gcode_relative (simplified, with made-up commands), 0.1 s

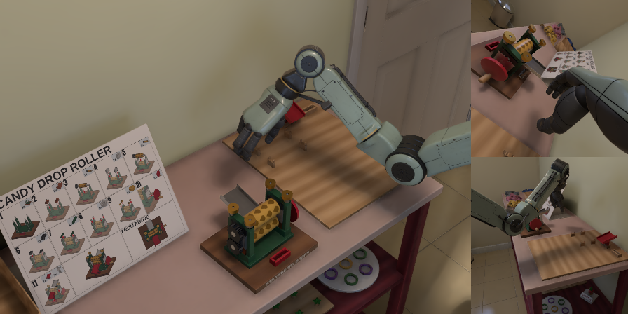R 707 239 172, 29 -3 -96, 10 99 0, 66, tips 19 14 149, 30 99 150, 8 99 150, -14 49 79. Base. Camera -197 1321 1358, 51 -56 -66, -74 -67 0

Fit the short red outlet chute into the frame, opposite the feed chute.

G91 G1 X9.0 Y-22.2 Z-4.2 A-0.1 B0.2 C-0.3 S65.8
